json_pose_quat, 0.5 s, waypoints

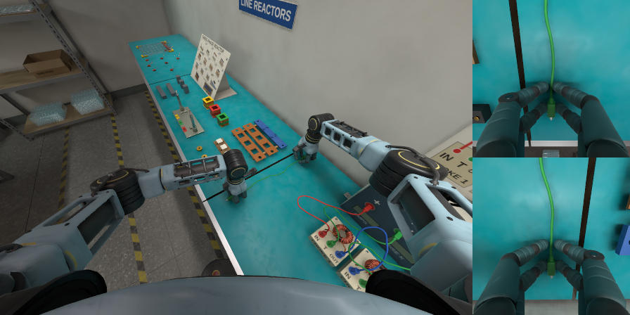R 588 -318 16, 0 0 -100, 86 51 0, 8, tips 19 -12 131, 19 12 131, -19 14 131, -19 -13 131. L 402 2 15, -1 0 -100, -86 -51 1, 5, tips 18 10 131, 19 -12 131, -19 -13 131, -19 14 131. Base. Head 0 53. Camera 129 -1 629, 60 0 -80, 0 -100 0
{"right": {"position": [0.588, -0.318, 0.016], "rotation": [0.001, 0.494, 0.869, 0.001], "gripper": 0.008, "thumb": [0.019, -0.012, 0.131], "index": [0.019, 0.012, 0.131], "middle": [-0.019, 0.014, 0.131], "ring": [-0.019, -0.013, 0.131]}, "left": {"position": [0.402, 0.002, 0.015], "rotation": [0.003, 0.869, -0.495, -0.002], "gripper": 0.005, "thumb": [0.018, 0.010, 0.131], "index": [0.019, -0.012, 0.131], "middle": [-0.019, -0.013, 0.131], "ring": [-0.019, 0.014, 0.131]}, "base": [0.000, 0.000, 0.000], "head": [-0.001, 0.920]}

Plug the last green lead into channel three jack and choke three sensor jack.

{"right": {"gripper": 0.000, "thumb": [0.019, -0.002, 0.131], "index": [0.019, 0.004, 0.131], "middle": [-0.019, 0.015, 0.131], "ring": [-0.019, -0.015, 0.131]}, "left": {"position": [0.402, 0.001, 0.015], "gripper": 0.000, "thumb": [0.018, 0.001, 0.131], "index": [0.019, -0.003, 0.131], "middle": [-0.019, -0.014, 0.131], "ring": [-0.019, 0.015, 0.131]}, "head": [-0.002, 0.919]}
